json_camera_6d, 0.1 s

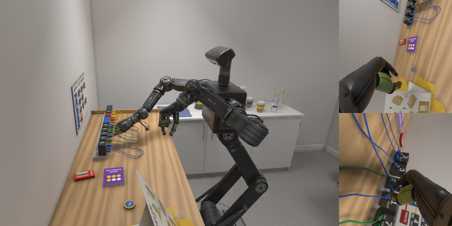R -357 136 1618, -79 44 43, -31 33 -89, 0, tips 21 37 124, 16 59 125, 7 45 63, -10 43 56, -22 41 51. L -8 85 1052, -11 99 -10, 93 7 -37, 8, tips 16 -30 125, 15 -62 126, 6 -43 74, -10 -40 66, -21 -39 59. Base. Camera 781, 3 -94 -35
{"right": {"position": [-0.357, 0.136, 1.618], "rotation": [0.535, 0.836, 0.122, -0.308, 0.328, -0.893], "gripper": 0.000, "thumb": [0.021, 0.037, 0.124], "index": [0.016, 0.059, 0.125], "middle": [0.007, 0.045, 0.063], "ring": [-0.010, 0.043, 0.056], "little": [-0.022, 0.041, 0.051]}, "left": {"position": [-0.008, 0.085, 1.052], "rotation": [0.357, 0.131, 0.925, 0.928, 0.068, -0.367], "gripper": 0.008, "thumb": [0.016, -0.030, 0.125], "index": [0.015, -0.062, 0.126], "middle": [0.006, -0.043, 0.074], "ring": [-0.010, -0.040, 0.066], "little": [-0.021, -0.039, 0.059]}, "base": [0.000, 0.000, 0.000]}

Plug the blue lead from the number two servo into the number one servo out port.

{"right": {"position": [-0.361, 0.129, 1.630], "rotation": [0.560, 0.800, 0.218, -0.147, 0.354, -0.924], "gripper": 0.000, "thumb": [0.019, 0.059, 0.114], "index": [0.020, 0.035, 0.114], "middle": [0.007, 0.045, 0.063], "ring": [-0.010, 0.044, 0.055], "little": [-0.021, 0.041, 0.051]}, "left": {"position": [-0.008, 0.085, 1.052], "rotation": [0.357, 0.131, 0.925, 0.928, 0.068, -0.367], "gripper": 0.008, "thumb": [0.015, -0.030, 0.125], "index": [0.016, -0.062, 0.126], "middle": [0.006, -0.044, 0.073], "ring": [-0.010, -0.040, 0.066], "little": [-0.021, -0.039, 0.059]}, "base": [0.000, 0.000, 0.000]}
